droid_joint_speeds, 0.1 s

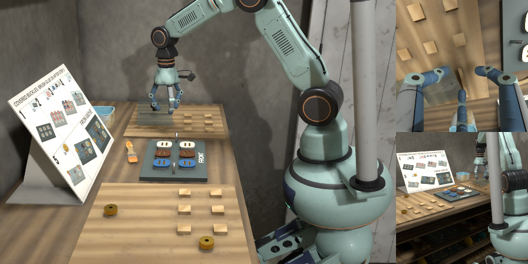R joints 28 20 92 5 60 -76, 432 -233 95, -4 0 -100, 70 72 -3, 57, tips 0 -36 147, 32 18 147, -31 18 146. Torso joints 150. Base. Camera 361 1170 539, -3 -93 -36, -100 2 3

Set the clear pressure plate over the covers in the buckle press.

[0.17, 0.35, -0.59, -0.15, 0.16, -1.46, 0.60, 0.000, 0.000, 0.000, 0.000, 0.000, 0.000, 0.000, 0.000, 0.000, 0.000, 0.000, 0.000, 0.00]
